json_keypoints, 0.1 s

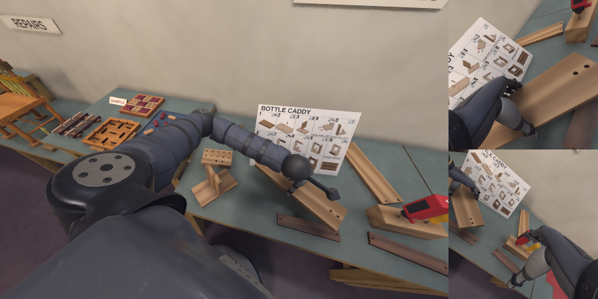R 471 -360 316, 0 0 -100, 88 48 0, 96, tips 15 -12 123, 21 106 124, 4 106 125, -13 107 122, -28 104 102. L 488 2 114, -3 -5 -100, -99 15 3, 96, tips 15 10 124, 21 -100 125, 4 -100 125, -12 -101 122, -27 -93 108. Base. Head 40 51. Camera 109 49 647, 48 41 -77, 64 -77 0
{"right": {"points": [470.8, -360.2, 436.2, 419.6, -388.1, 316.3, 521.4, -332.5, 316.0], "thumb": [15.0, -12.1, 123.1], "index": [21.1, 105.7, 124.2], "middle": [4.0, 106.3, 125.3], "ring": [-12.5, 106.7, 121.6], "little": [-28.2, 104.4, 102.2]}, "left": {"points": [491.7, 7.9, 233.7, 430.4, 11.1, 115.5, 544.7, -6.5, 112.3], "thumb": [15.2, 10.4, 123.6], "index": [21.4, -100.0, 124.7], "middle": [4.3, -100.3, 125.4], "ring": [-12.1, -100.8, 121.9], "little": [-27.3, -92.6, 107.9]}, "base": [0.0, 0.0, 0.000], "head": [0.699, 0.886]}

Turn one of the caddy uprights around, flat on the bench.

{"right": {"points": [470.3, -360.0, 436.4, 419.1, -388.0, 316.5, 521.0, -332.5, 316.2], "thumb": [14.9, -12.0, 123.1]}, "left": {"points": [491.5, 9.8, 242.4, 437.6, 18.2, 124.3, 533.2, -12.5, 121.2], "thumb": [14.8, -31.8, 126.7], "index": [20.9, -75.5, 126.2], "middle": [4.2, -86.6, 125.6], "ring": [-12.5, -95.8, 122.3], "little": [-27.2, -92.7, 108.3]}, "head": [0.697, 0.887]}
